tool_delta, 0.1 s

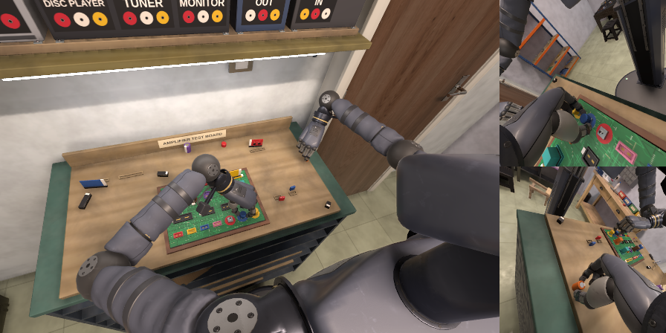R 308 694 620, 0 100 0, -47 0 -88, 7, tips 15 31 125, 15 64 125, 6 43 74, -10 40 66, -21 39 59. L 51 686 348, 5 100 2, -98 5 17, 8, tips 15 -31 124, 15 -65 125, 6 -45 63, -10 -43 56, -22 -42 51. Camera 739, 8 78 62, 99 -11 0

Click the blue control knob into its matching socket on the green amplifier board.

R500500500500500500495t500503500i500495500m500500500r500500500l499500500 L500499499500500500503t500502500i500499500m500500500r500500500l500500500
